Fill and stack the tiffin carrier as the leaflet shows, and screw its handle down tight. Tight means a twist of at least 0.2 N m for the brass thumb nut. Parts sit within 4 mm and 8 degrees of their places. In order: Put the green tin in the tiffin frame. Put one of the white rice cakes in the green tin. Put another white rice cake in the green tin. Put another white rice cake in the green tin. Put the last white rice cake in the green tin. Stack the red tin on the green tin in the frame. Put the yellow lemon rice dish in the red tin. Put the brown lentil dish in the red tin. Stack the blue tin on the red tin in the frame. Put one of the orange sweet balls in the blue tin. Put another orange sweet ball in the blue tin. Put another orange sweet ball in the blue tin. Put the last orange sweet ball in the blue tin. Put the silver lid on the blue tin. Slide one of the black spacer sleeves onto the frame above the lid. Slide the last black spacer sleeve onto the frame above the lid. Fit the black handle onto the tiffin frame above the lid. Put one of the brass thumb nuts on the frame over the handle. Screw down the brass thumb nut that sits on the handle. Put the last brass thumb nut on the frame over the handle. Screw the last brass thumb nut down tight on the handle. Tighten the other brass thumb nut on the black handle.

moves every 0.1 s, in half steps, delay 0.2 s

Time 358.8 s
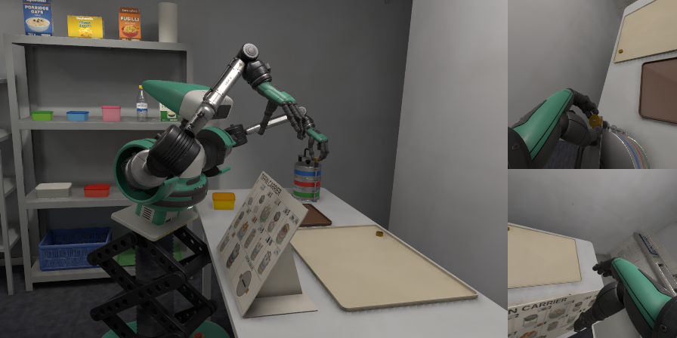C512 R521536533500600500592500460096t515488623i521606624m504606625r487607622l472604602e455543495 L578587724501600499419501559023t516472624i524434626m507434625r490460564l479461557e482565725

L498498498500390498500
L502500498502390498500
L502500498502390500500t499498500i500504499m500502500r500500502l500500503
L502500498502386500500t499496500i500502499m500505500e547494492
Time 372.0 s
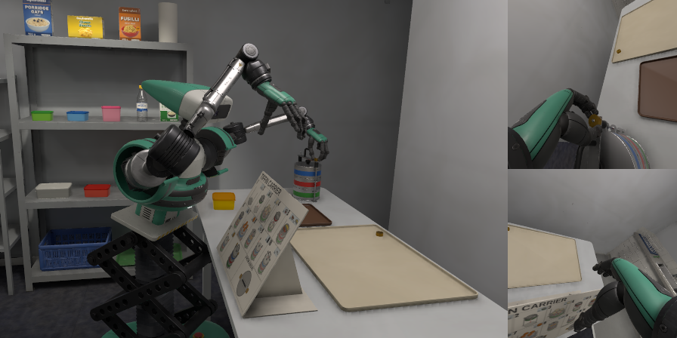C512 R521536532500600500592500460096t515488623i521606624m504606625r487607622l472604602e455543495 L578587724500600499422501563020t517469624i524435625m506434625r490460559l478460553e482562725

L502496500500498500500i500504499m500504499r500499499l500499499
L502496500500488500500t499496499i500502500m500502500
L500496500500450500500t500501500i500499500m500499500r500500501l500500501
L500496498500410500500r500501501l500501501e433476509
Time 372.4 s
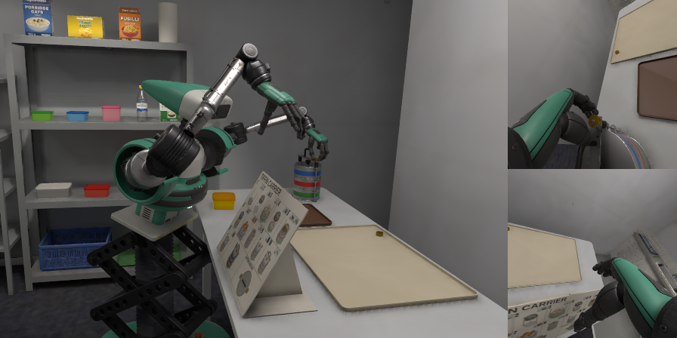C512 R521535533500600500592500460096t515488623i521606624m504606625r487607622l472604602e455543495 L578587724500600499421501561021t517470624i524435625m506433625r490459557l478458551e482562725

L498496498500392500500t500501500i500498500m500498500
L500498498500392498500
L500498498500392498500m500499500
L501500496500392498500t499499500i500502500m500501500r500500507l501502506e515474493
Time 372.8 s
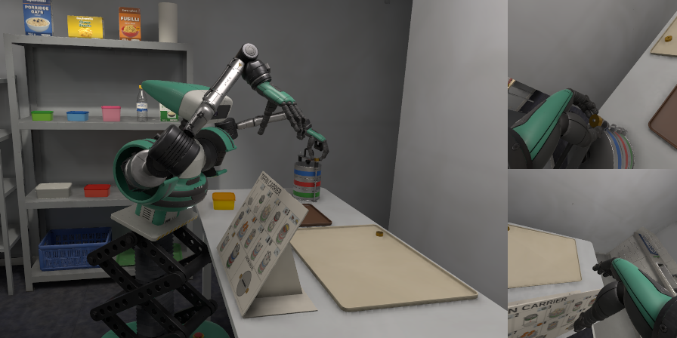C512 R521535532500600500592500460096t515488623i521606624m504606625r487607622l472604602e455543495 L578587724500600500400500494024t516471624i524433626m506432625r490459558l478459552e470555726

L502500498500390500500t499496500i500501500m500504500r500500508l501502507
L502502500500394500500
L500504500500464500500t499500500i500502500m500499500
L500502500500554502500t501495499i499505499m500501499
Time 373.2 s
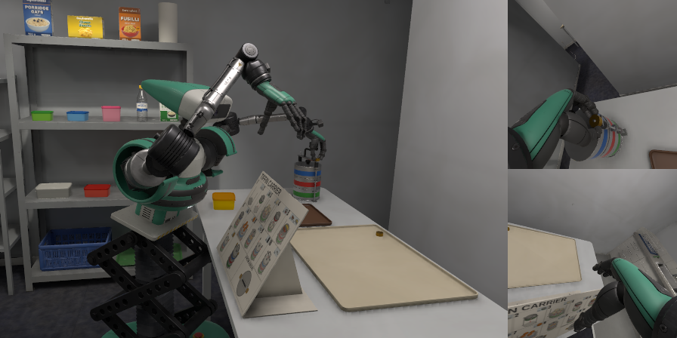C512 R521535532500600500592500460096t515488623i521606624m504606625r487607622l472604602e455543495 L578587724501600499427500431023t515471624i524433626m506433625r490460565l479461558e474552725

L496498503500602502500t502490497i499506498m500504498r500500497l501499498
L495500505498610500500t501487496i499506498m500506498
L497500505498608498500r500500497l501500497
L500498502498606498500i499507498m500506498r500500497l500500498
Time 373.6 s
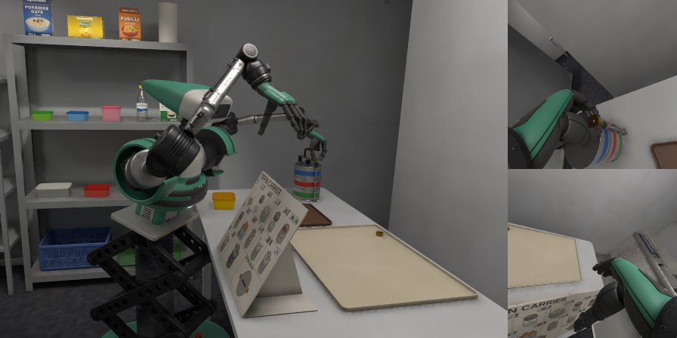C512 R521535532500600500592500460096t515488623i521606624m504606625r487607622l472604602e455543495 L578587723500600500407500462020t517469624i524435625m506433625r490459564l479461558e472551725

L500498502498608500500t499494498i499504499m500504499r500500499
L502498502498614500500t500499500i500501500m500501500r500500501l500500501
L502496502498584498500t500501500i500499500m500499500
L500496500498496498500i500498500m500498500
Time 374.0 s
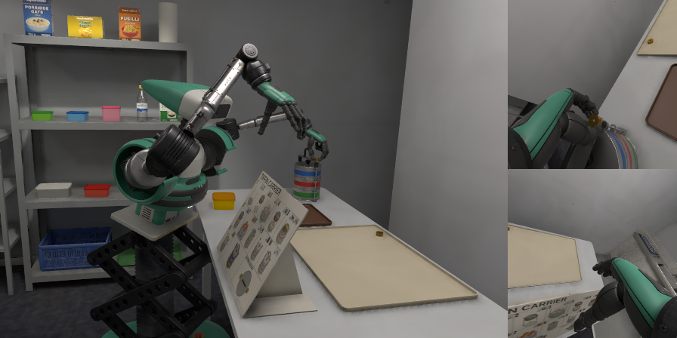C512 R521536532500600500592500460096t515488623i521606624m504606625r487607622l472604602e455543495 L578587724500600500408500538020t517469624i524435625m506433625r490460562l479460556e474558726

L498498498500420500500t499500500m500497500e440478508
L495498497500394500500m500499500
L499498496500394498500m500501500
L502498498500394498500
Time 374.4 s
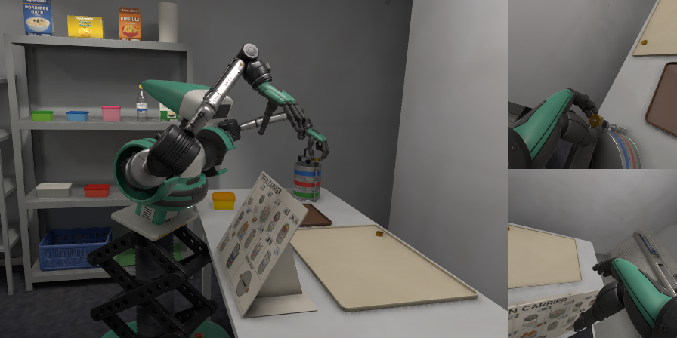C512 R521536533500600500592500460096t515488623i521606624m504606625r487607622l472604602e455543495 L578587724500600500403500525025t517471624i524432625m506431625r490460563l479461557e475559726

L502500498500392498500t498499500r500500503l500500503
L502500498500388500500t498496500m500504500e543484491
L502500500500390500500
L502502500500458500500t500499500m500499500
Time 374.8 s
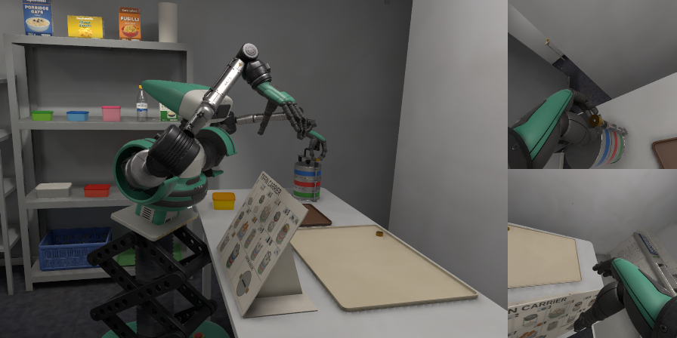C512 R521535532500600500592500460096t515488623i521606624m504606625r487607622l472604602e455543495 L578587724500600500414500449023t516471624i524433625m506432625r490460565l479461559e470550725

L500504500498550500500t502494498i499503499m500502499r500500499l500500499
L496500503498600500500t502489497i499505499m500504498r500500497l500500497
L495498505500608500500t501487496i499506499m500506498l501500497
L499500504500606500500t499489497r500500497
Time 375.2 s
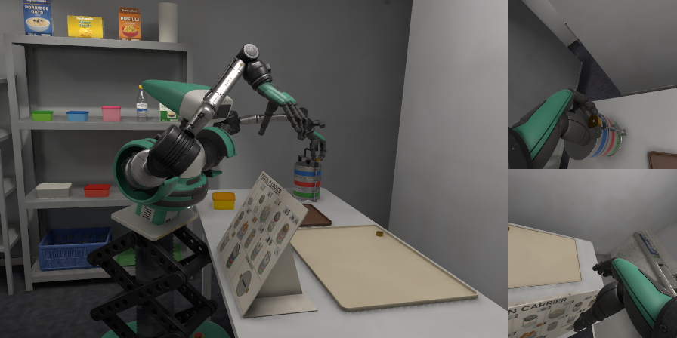C512 R521536532500600500592500460096t515488623i521606624m504606625r487607622l472604602e455543495 L578588723500600499417500444021t516470624i523434625m506433625r490460565l479461559e474550724

L500500502498604500500t498490497m500507498r500500497l501499498
L502498502498606500500t498493498i500504499m500504499r500500499l500500499
L502496502498614500500t500498500i500501500m500501500r500500501l500500501
L502496502498592498500t501500500i500499500m500499500r500500502
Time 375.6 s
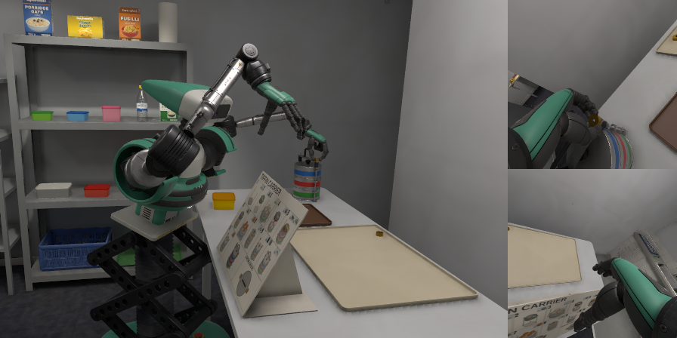C512 R521536532500600500592500460096t515488623i521606624m504606625r487607622l472604602e455543495 L577587724500600500401500517020t517468624i523434625m506433625r490460561l479460556e471555726

L502498500498504498500t500501500i500498500m500498500
L500498498498424500500i500498500m500497500e442478508
L495496497500396500500i500498500m500499500
L497498496500394498500m500501500
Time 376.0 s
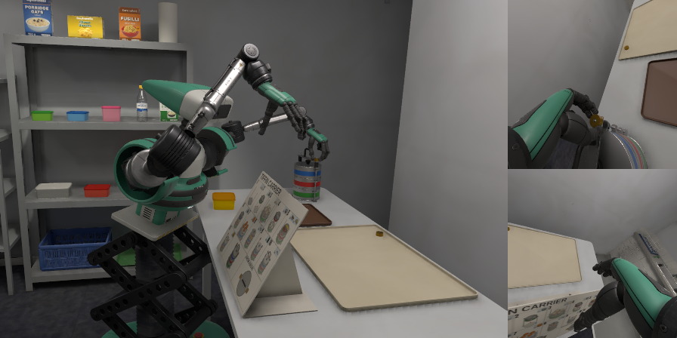C512 R521536533500600500592500460096t515488623i521606624m504606625r487607622l472604602e455543495 L578587725500600500407500536025t517471625i524432625m506431625r491460563l479460557e475559726

L501500496500396498500
L502500498500396498500t498500500r500500502l500501502e507466491
L502500498500392500500t498498500i500505500m500505500r500500503
L502500500500386500500t499500500m500501500
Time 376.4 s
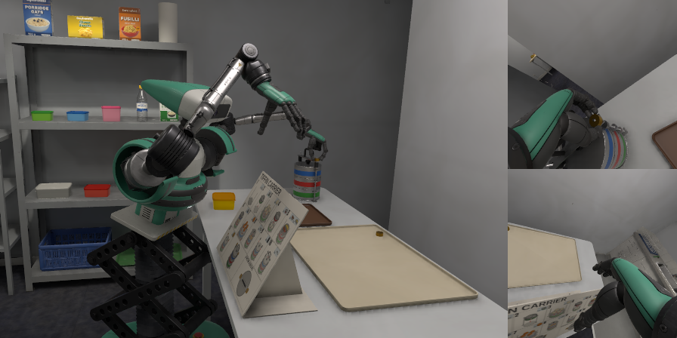C512 R521536532500600500592500460096t515488623i521606624m504606625r487607622l472604602e455543495 L578587724500600500405500470024t517471625i524431625m506432625r491460563l479460557e469552725

L502502500500442500500i500505500
L500502500500534500500t501495499i499500500m500503499
L496500501498594500500t501489497i499501499m500505498r499500498l500499499
L494498503498608500500t501486496i499504498m500506498r500500497l501500497
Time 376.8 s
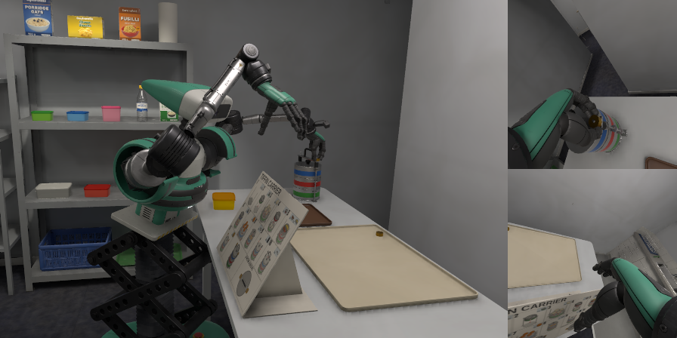C512 R521536532500600500592500460096t515488623i521606624m504606625r487607622l472604602e455543495 L578588724500600500432500427023t515472625i524435626m506433625r491460566l479461559e477549723

L498500502498606500500t500487496i499506498m500506498r500500497l501500497
L500500502498604500500t499489497m500507498r500500497l501500497
L500498502498604498500r500500497
L500498502498606498500r500500497l500500498
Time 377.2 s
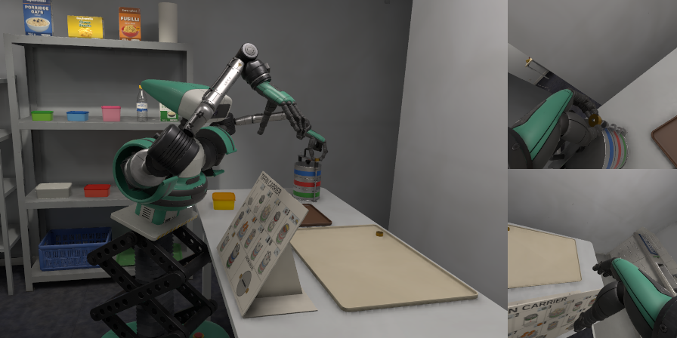C512 R521535532500600500592500460096t515488623i521606624m504606625r487607622l472604602e455543495 L577588724500600500400500494020t517468624i523434625m507434625r490460563l479461556e470552725

L502498500498598498500r500500497l500500498
L502498500498562498500
L500498498498524500500t498488497i500505499r500499497l500499498
L500498498500506500500
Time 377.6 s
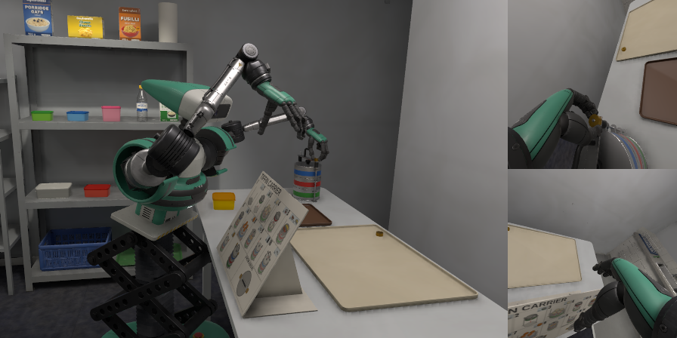C512 R521535533500600500592500460096t515488623i521606624m504606625r487607622l472604602e455543495 L578587724501600499420501560020t517469624i523435625m507435625r491460559l479461554e480561725

hold
Lt499488496r499499499l500499499
hold
hold
L500496500500496500500t499494499i500502500m500503499
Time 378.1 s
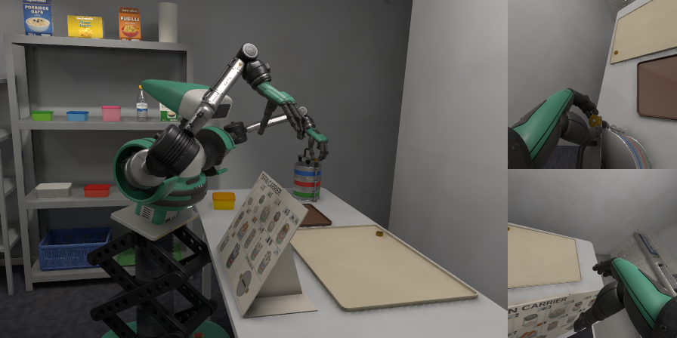C512 R521535533500600500592500460096t515488623i521606624m504606625r487607622l472604602e455543495 L578587724501600499423501564020t516469624i524435625m507434625r490458557l478459551e483562725

L500496500500486500500t500500501i500499500m500500501r501500500
L500496500500448500500t500501500m500499500
L498496500500410500500t500501500i500498500m500498500e435472509
L498498498500392500500t500501499i500498500m500497499
L500500498500392500500i500498500
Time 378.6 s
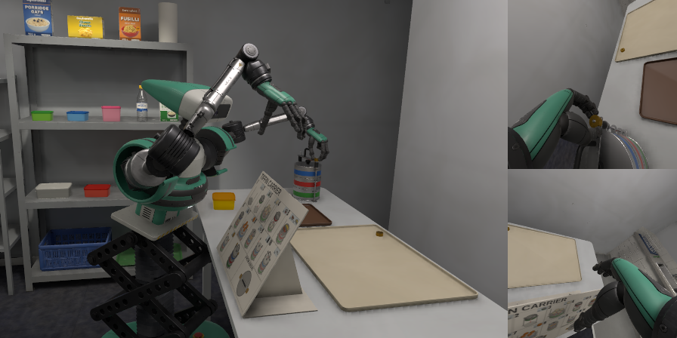C512 R521536533500600500592500460096t515488623i521606624m504606625r487607622l472604602e455543495 L578587724500600499413501550023t515472625i524434625m507434626r491458557l478459551e478560726

L499500496500392500500m500499500
L500498498502392498500t500498500i500501500m500502500r499501507l500502506
L502500500502390498500t500495500i500505500m500505500r499501509l500502508e541480489
L502502500500394500500m500505500
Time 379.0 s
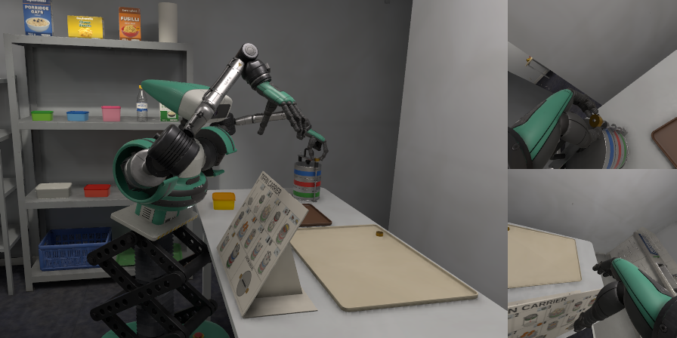C512 R521535532500600500592500460096t515488623i521606624m504606625r487607622l472604602e455543495 L577587724500600499406499465026t515473624i524432625m507431625r491459557l478459551e470549724

L500502500500464500500t500499500i499500500m500501500
L498502500500552502500t501495498i499501499m499503498
L496500503500600502500t501490497i499503499m499505498r500500497l501499497
L496500503500608500500t500488497i499505499m500505498
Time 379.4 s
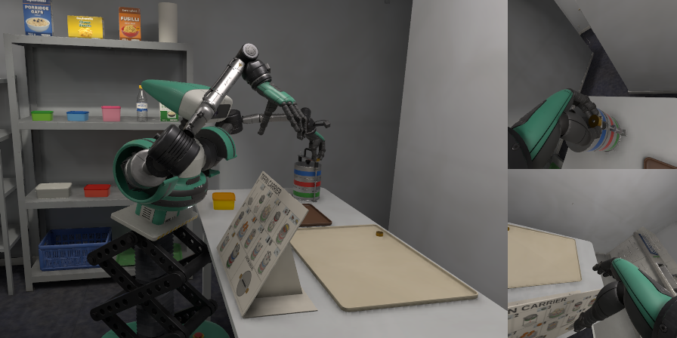C512 R521536532500600500592500460096t515488623i521606624m504606625r487607622l472604602e455543495 L578588724501600500430500429022t515471625i524434625m507434626r490459565l478461559e474548724

L498500502498606500500t499489497i499506499m500506498r500500497
L500500502498604500500t499490497i499506498r500500497l501499498
L500498502498608500500t499494498i500504499m500504499r500500498l500500499
L500496502498614498500t500498500i500501500m500501500r500500501l500500501
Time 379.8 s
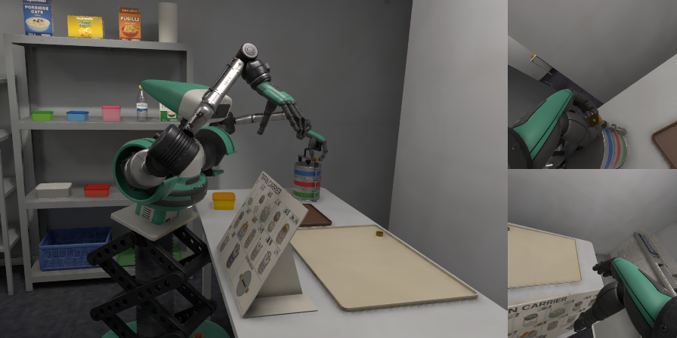C512 R521535532500600500592500460096t515488623i521606624m504606625r487607622l472604602e455543495 L578587724500600500401500489020t516469624i523434625m506434625r490459562l479460556e469552725

L502496502498590498500t500501500i500499500m500499500
L500496500500504498500i500498500m500498500
L498498498500424500500t499501500i500497500m500497500
L495498497500396500500i500499500m500499500e434460503
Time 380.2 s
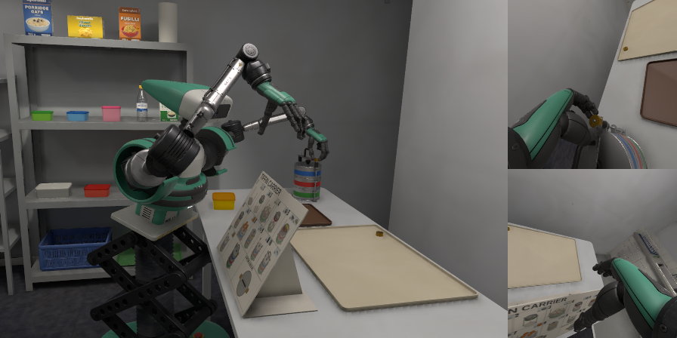C512 R521536533500600500592500460096t515488623i521606624m504606625r487607622l472604602e455543495 L578587724500600499419501558022t518471625i524434625m506434625r490459562l479460556e481561725

L499498496500394500500
L502500498500396500500
L502500498500396498500t498499500r500500503l500501502
L502500498500392498500t498495500i500505500m500505500l500501503e533474488
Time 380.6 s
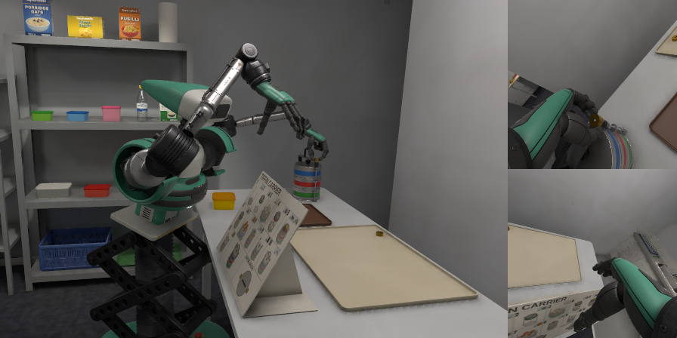C512 R520535532500600500592500460096t515488623i521606624m504606625r487607622l472604602e455543495 L577587724500600500400500498025t517472625i524432625m506431625r490459563l479460557e470553726

L502500498500386500500
L502502500500442500500t500497500i500501500m500505500
L500504502500534500500t502495498i499501499m500502498
L496500503498594502500t503489497i499503499m500503498r500500498l501500498
